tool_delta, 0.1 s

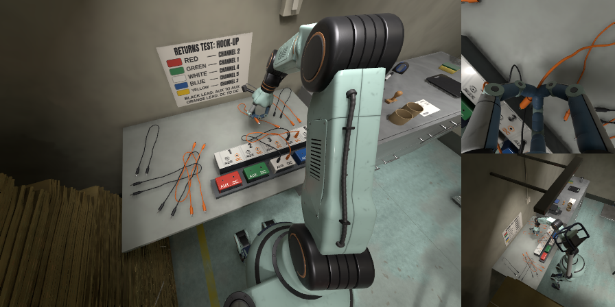R 113 538 548, -24 97 -7, 74 23 62, 0, tips 0 -11 132, 5 1 133, -5 2 133. Base. Camera 1503, 0 85 53, 100 0 0

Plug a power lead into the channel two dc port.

R504482486507504484501t500511492i484493486m516491486 B500500500
